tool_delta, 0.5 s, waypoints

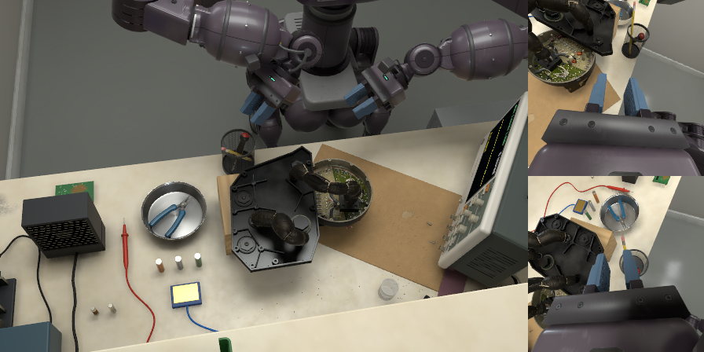R 5 912 718, -59 64 -50, -64 0 77, 24. L 235 943 773, -80 46 -37, -42 0 91, 30. Camera 1138, 3 85 52, 100 -3 0

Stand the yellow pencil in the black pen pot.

R540495469500500500500 L500500500
